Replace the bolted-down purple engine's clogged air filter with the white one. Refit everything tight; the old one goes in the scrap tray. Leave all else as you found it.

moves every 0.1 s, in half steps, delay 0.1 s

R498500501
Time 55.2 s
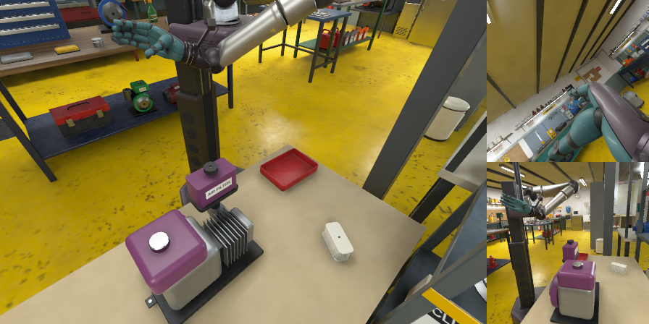C541 R432541416446486417427458555096t515488623i521606624m504606625r487607622l472604602e552515441

B499496500
B498487500
B496473500
B494460499
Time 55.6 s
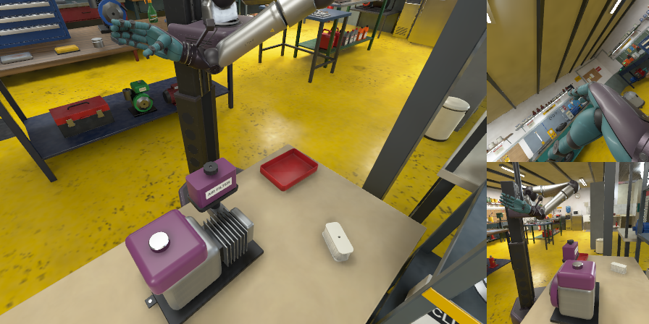C541 R430540412446485417428458555096t515488623i521606624m504606625r487607622l472604602e548515436

B492450499
B490444499
B490440500
B490439500
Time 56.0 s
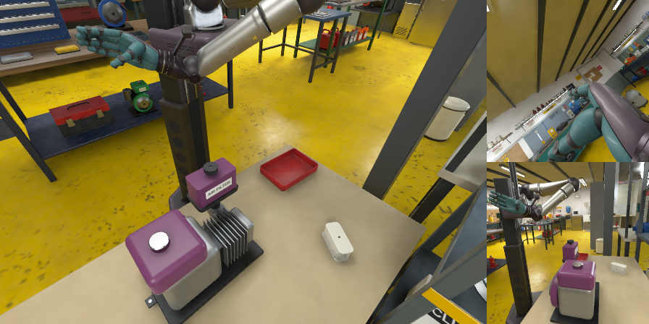C541 R415541392446486417428458555096t515488623i521606624m504606625r487607622l472604602e534515416

B491442499
B491448499
B493456500
B495466500
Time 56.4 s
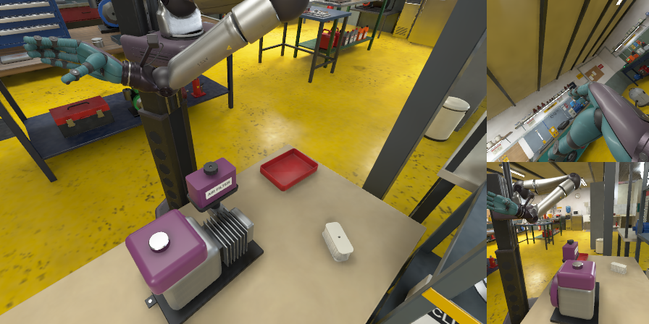C541 R400541372446486417428458555096t515488623i521606624m504606625r487607622l472604602e520515397

B497479500
hold
hold
hold
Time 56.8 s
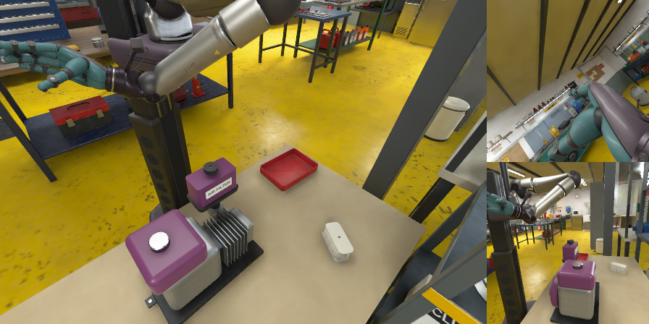C541 R398541369446486417428458555096t515488623i521606624m504606625r487607622l472604602e517515393

hold
hold
hold
hold
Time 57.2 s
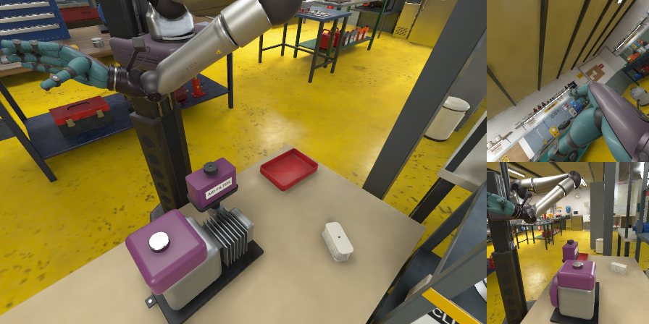C541 R398541369446486417428458555096t515488623i521606624m504606625r487607622l472604602e517515393

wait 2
Rr500498500
Ri501500500m501500500r500475500l501490505
Ri502500500m502500500r501445484l504460505
Rr502440459l507437484
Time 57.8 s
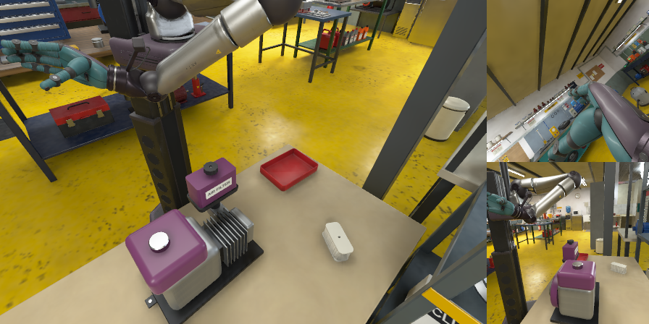C541 R398541369446486417428458555096t515488623i522605624m504606625r487593622l472599605e517515393

Ri502500500r503460446l506447458
Rr501486460l503474456
Rr501498482l501496471
hold
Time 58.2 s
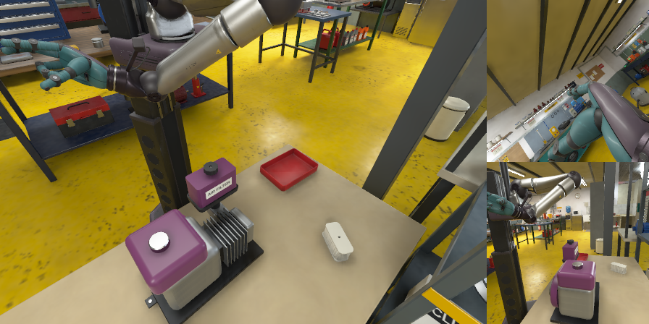C541 R398541369446486417428458555096t515488623i524605624m506606625r490540569l479538567e517515393

Rr500500498l500500496
R498500501497500499500r500500499l500500498
R499502503495498497500
R499504503489498493500
